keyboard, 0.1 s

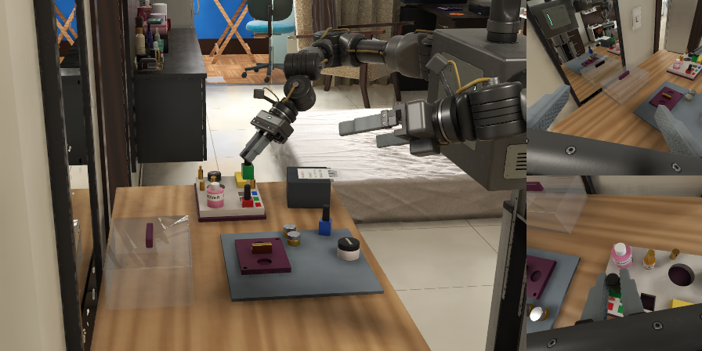R -33 586 1753, -63 67 -39, -52 0 85, 16. L 164 333 1102, -80 32 50, 59 38 71, 110. Base. Camera 1577, 0 34 94, 100 -1 0

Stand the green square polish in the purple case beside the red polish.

R> f14 x6
